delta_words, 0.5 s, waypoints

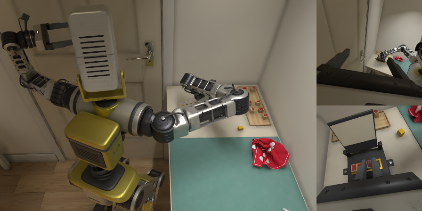R 269 923 895, 71 71 0, -1 0 -100, 17. L -379 530 916, 93 7 36, 35 12 -93, 110. Base. Camera 974, -2 72 69, 100 2 0

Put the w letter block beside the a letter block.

R down 6 tipaway 0 close 17 L right 0 B500500500
